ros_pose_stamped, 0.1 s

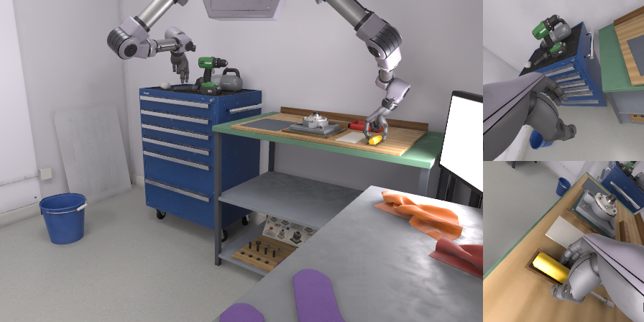R 240 -537 876, -12 -18 -98, 43 88 -21, 39, tips 15 16 124, 23 69 124, 5 72 124, -11 40 61, -27 39 55. L 319 358 1087, 0 0 -100, -98 -17 0, 49, tips 15 -15 124, 23 -78 125, 5 -78 125, -11 -40 66, -27 -38 59. Base. Camera -1448 -290 1243, 94 19 -29, 20 -98 1
right_pose: {position: {x: 0.2399, y: -0.5375, z: 0.8762}, orientation: {x: -0.224, y: -0.968, z: 0.102, w: 0.040}}
right_gripper: {position: 0.0393}
right_thumb: {thumb_x: 0.0150, thumb_y: 0.0162, thumb_z: 0.1238}
right_index: {index_x: 0.0225, index_y: 0.0693, index_z: 0.1242}
right_middle: {middle_x: 0.0050, middle_y: 0.0719, middle_z: 0.1236}
right_ring: {ring_x: -0.0114, ring_y: 0.0404, ring_z: 0.0608}
right_little: {little_x: -0.0275, little_y: 0.0391, little_z: 0.0546}
left_pose: {position: {x: 0.3193, y: 0.3575, z: 1.0872}, orientation: {x: -0.766, y: 0.643, z: 0.000, w: 0.000}}
left_gripper: {position: 0.0486}
left_thumb: {thumb_x: 0.0149, thumb_y: -0.0147, thumb_z: 0.1238}
left_index: {index_x: 0.0233, index_y: -0.0785, index_z: 0.1251}
left_middle: {middle_x: 0.0050, middle_y: -0.0783, middle_z: 0.1251}
left_ring: {ring_x: -0.0113, ring_y: -0.0401, ring_z: 0.0658}
left_little: {little_x: -0.0271, little_y: -0.0379, little_z: 0.0591}
base: {forward: 0.0000, left: 0.0000, turn_left: 0.000}

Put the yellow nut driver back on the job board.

right_pose: {position: {x: 0.2407, y: -0.5329, z: 0.8734}, orientation: {x: -0.225, y: -0.968, z: 0.099, w: 0.040}}
right_gripper: {position: 0.0571}
right_thumb: {thumb_x: 0.0150, thumb_y: 0.0153, thumb_z: 0.1242}
right_index: {index_x: 0.0245, index_y: 0.0887, index_z: 0.1251}
right_middle: {middle_x: 0.0050, middle_y: 0.0879, middle_z: 0.1255}
right_ring: {ring_x: -0.0116, ring_y: 0.0396, ring_z: 0.0648}
right_little: {little_x: -0.0274, little_y: 0.0381, little_z: 0.0586}
left_pose: {position: {x: 0.3195, y: 0.3592, z: 1.0878}, orientation: {x: -0.766, y: 0.643, z: 0.001, w: 0.001}}
left_gripper: {position: 0.0488}
left_thumb: {thumb_x: 0.0145, thumb_y: -0.0143, thumb_z: 0.1239}
left_index: {index_x: 0.0235, index_y: -0.0783, index_z: 0.1251}
left_middle: {middle_x: 0.0050, middle_y: -0.0786, middle_z: 0.1251}
left_ring: {ring_x: -0.0116, ring_y: -0.0407, ring_z: 0.0654}
left_little: {little_x: -0.0274, little_y: -0.0378, little_z: 0.0591}
